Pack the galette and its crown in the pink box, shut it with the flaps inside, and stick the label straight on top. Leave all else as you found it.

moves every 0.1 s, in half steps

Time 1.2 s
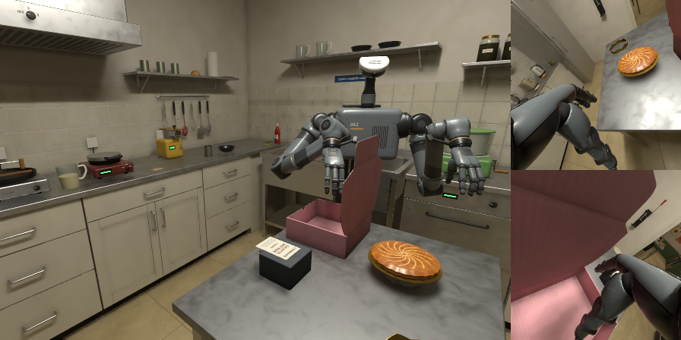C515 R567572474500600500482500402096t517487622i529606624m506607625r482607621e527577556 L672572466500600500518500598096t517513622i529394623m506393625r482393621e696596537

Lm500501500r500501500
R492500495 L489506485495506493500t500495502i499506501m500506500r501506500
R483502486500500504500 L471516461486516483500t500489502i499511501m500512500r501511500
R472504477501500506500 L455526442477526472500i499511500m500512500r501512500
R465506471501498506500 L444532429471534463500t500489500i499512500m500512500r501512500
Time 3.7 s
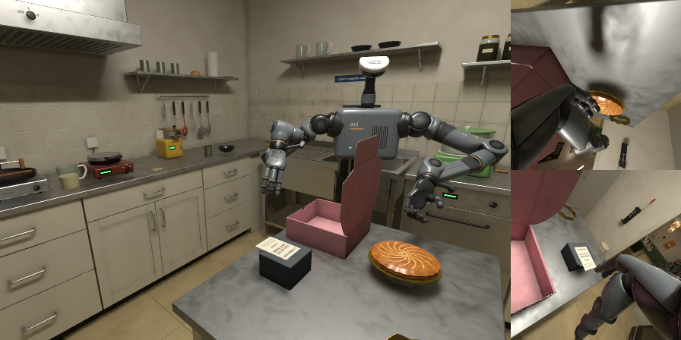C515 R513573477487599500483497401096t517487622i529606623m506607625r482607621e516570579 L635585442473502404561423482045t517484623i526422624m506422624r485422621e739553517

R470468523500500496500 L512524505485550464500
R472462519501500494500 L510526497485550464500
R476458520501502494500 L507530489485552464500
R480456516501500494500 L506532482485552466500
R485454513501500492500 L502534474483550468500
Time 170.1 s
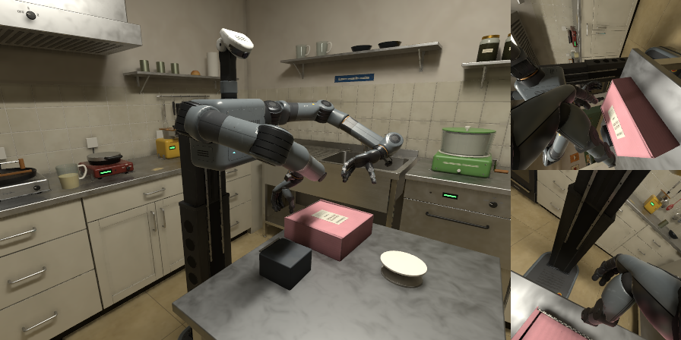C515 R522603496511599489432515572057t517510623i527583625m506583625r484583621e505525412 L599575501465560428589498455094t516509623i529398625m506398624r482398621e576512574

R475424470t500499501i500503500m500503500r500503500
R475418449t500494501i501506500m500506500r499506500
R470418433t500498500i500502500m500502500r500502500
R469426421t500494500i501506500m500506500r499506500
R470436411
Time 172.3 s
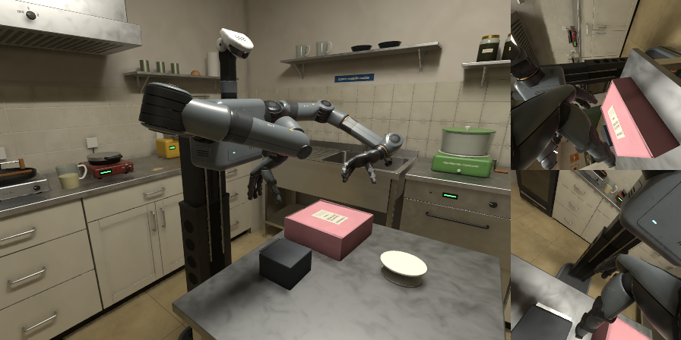C515 R501571444511599489432515572096t517490623i529604624m506604625r482604621e451501382 L599574501465561428589498455094t516509623i529398625m506398624r482398621e576512574

done
